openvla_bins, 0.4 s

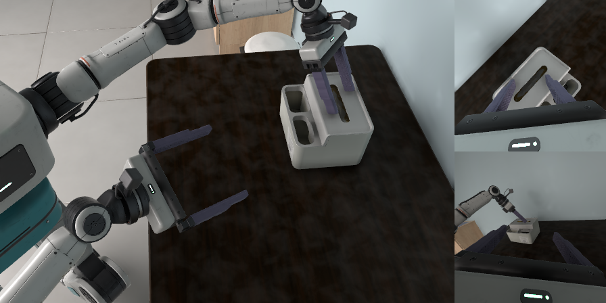R -10 22 861, 80 -32 50, 48 85 -22, 128. L 269 -129 1114, 39 77 50, -56 63 -54, 82. Camera 907, 1 -64 -77

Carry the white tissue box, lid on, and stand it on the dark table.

128 128 128 128 128 128 255 129 122 120 129 129 127 202
